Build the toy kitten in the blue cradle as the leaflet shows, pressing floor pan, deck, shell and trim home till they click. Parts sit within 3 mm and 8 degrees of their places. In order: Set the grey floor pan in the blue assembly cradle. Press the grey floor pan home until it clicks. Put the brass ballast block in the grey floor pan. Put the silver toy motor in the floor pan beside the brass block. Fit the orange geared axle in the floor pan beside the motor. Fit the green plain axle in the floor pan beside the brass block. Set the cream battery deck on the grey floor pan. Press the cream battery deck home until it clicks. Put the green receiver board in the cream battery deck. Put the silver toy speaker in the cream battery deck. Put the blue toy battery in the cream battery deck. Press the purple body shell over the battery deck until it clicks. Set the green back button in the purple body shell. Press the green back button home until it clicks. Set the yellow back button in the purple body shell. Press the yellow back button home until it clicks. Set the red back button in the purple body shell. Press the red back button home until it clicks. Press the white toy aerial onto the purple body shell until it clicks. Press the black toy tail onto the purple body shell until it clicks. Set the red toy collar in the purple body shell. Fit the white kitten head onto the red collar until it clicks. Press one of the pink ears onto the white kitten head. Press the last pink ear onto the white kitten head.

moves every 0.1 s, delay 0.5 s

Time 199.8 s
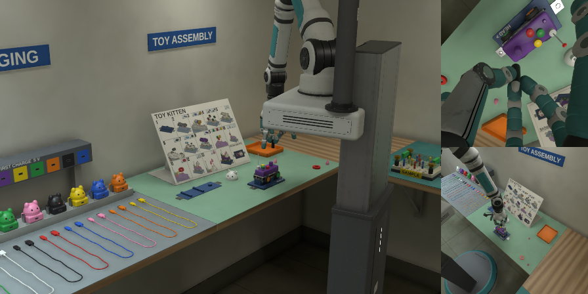C518 R551663769500600500430500572006t500490646i590471645m507510646r494509647l410470645e562507733

hold
hold
hold
hold
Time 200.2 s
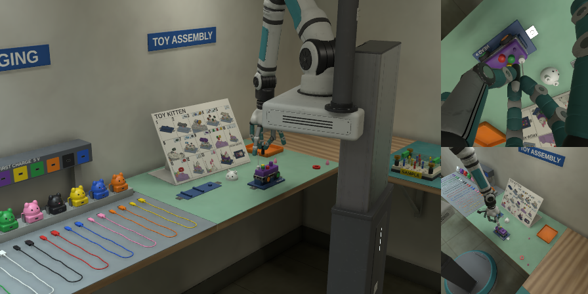C518 R542666758500600500426500567006t500490646i590471645m507510646r494509647l410470645e554506730

hold
R501500500
hold
hold
hold
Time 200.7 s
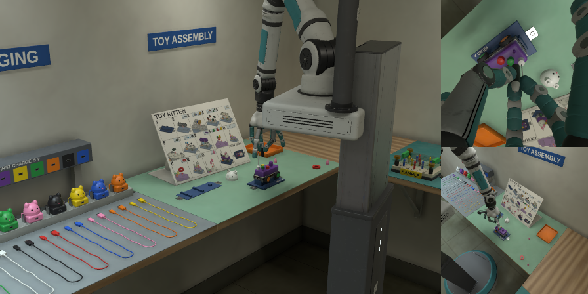C518 R541668758500600500425500566006t500490646i590471645m507510646r494509647l410470645e553507731

R502500500
R503503500
R503507500
R501512500t500515491m491489492
R501519499
R501523499
R501520499
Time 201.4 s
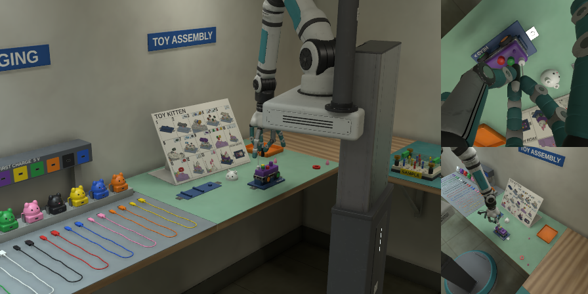C518 R542668758500600500425500566006t500490646i590471645m507510646r494509647l410470645e553507731

R500515500
R500511500
R501508499
R501504499
